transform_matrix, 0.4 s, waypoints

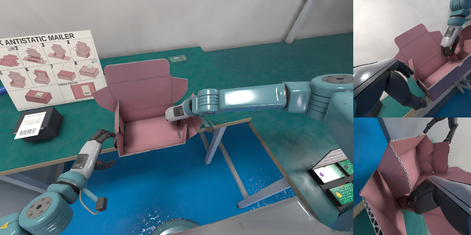R 537 -114 47, 58 -14 -81, 12 99 -9, 0, tips 15 41 123, 20 52 125, 5 52 124. L 422 137 85, 51 -31 -80, -81 16 -57, 74, tips 15 -2 124, 20 -92 125, 4 -91 125. Base. Head -14 52. Camera 144 -18 547, 60 -15 -78, -25 -97 0
right matrix: -0.809 0.116 0.576 0.537 0.042 0.989 -0.140 -0.114 -0.586 -0.089 -0.806 0.047; gripper: 0.000; thumb: 0.015 0.041 0.123; index: 0.020 0.052 0.125; middle: 0.005 0.052 0.124
left matrix: -0.300 -0.806 0.511 0.422 -0.939 0.155 -0.307 0.137 0.168 -0.572 -0.803 0.085; gripper: 0.074; thumb: 0.015 -0.002 0.124; index: 0.020 -0.092 0.125; middle: 0.004 -0.091 0.125
base: 0.000 0.000 0.000
head: -0.251 0.901

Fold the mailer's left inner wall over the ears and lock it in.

right matrix: -0.817 0.118 0.564 0.535 0.044 0.989 -0.143 -0.115 -0.575 -0.092 -0.813 0.041; thumb: 0.025 0.072 0.106; index: 0.019 0.031 0.114; middle: 0.005 0.045 0.121
left matrix: -0.127 -0.783 0.609 0.427 -0.982 0.011 -0.190 0.107 0.141 -0.622 -0.770 0.084; gripper: 0.060; thumb: 0.016 -0.016 0.124; index: 0.021 -0.082 0.126; middle: 0.004 -0.087 0.125
